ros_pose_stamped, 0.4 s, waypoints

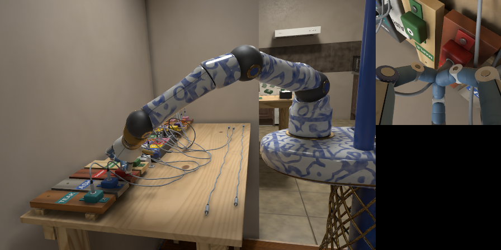R 686 232 85, 57 -51 -64, 37 86 -35, 1, tips 0 -10 133, 4 3 129, -9 6 133. Base. Camera 248 987 395, 25 -94 -23, -97 -24 -6
pose: {position: {x: 0.6865, y: 0.2321, z: 0.0854}, orientation: {x: 0.114, y: 0.898, z: -0.242, w: 0.350}}
gripper: {position: 0.0008}
thumb: {thumb_x: 0.0000, thumb_y: -0.0098, thumb_z: 0.1326}
index: {index_x: 0.0042, index_y: 0.0026, index_z: 0.1287}
middle: {middle_x: -0.0088, middle_y: 0.0056, middle_z: 0.1330}
base: {forward: 0.0000, left: 0.0000, turn_left: 0.000}

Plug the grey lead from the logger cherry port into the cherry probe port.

pose: {position: {x: 0.6871, y: 0.2311, z: 0.0862}, orientation: {x: 0.114, y: 0.900, z: -0.242, w: 0.345}}
gripper: {position: 0.0000}
thumb: {thumb_x: 0.0000, thumb_y: 0.0036, thumb_z: 0.1237}
index: {index_x: -0.0055, index_y: -0.0029, index_z: 0.1204}
middle: {middle_x: 0.0080, middle_y: -0.0050, middle_z: 0.1182}
